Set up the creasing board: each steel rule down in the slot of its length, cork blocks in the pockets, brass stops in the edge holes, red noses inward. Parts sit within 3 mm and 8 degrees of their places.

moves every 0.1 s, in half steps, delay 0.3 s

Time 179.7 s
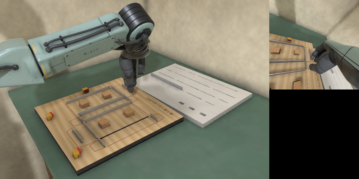C529 R498596429499600504501496600017t520538649i531574650m509574650r487549580e428543353

R544500542499538497500
R544498542501536498500
R544500542501536498500
R546500543499538497500
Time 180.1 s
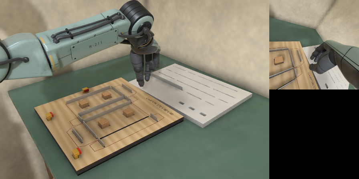C529 R508596438500600503530497595017t520538649i531574650m509574650r487549580e431542357

R544502542499538497500
R544504542499538497500
R544508542499538497500
R540516537499536497500
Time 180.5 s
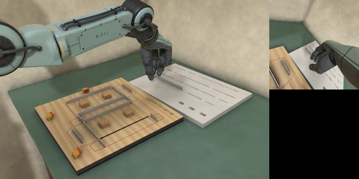C529 R518596447501600503556497583017t520538649i531574650m509574650r487549580e436539364

R527526525499526497500
R513530513499516497500
R504520505
hold
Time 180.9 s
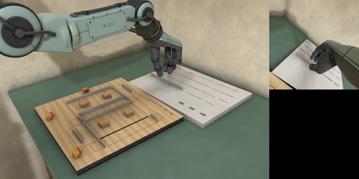C529 R527599456502600502576497565017t520538649i531574650m509574650r487549580e442533373

hold
R499500497500500500500
R501504498t500502500i500498500m499498500
R501520498t500505500i500495500m499495500
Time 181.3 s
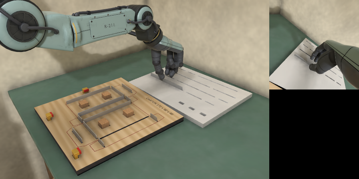C529 R528602457503600502579497561017t520538649i531574650m509574650r487549580e443532376

R500530500m500495500
R500520500t500505500i500495500m500495500
R500506500t500505500i500495500m500495500
Rt500505500i500495500m500495500
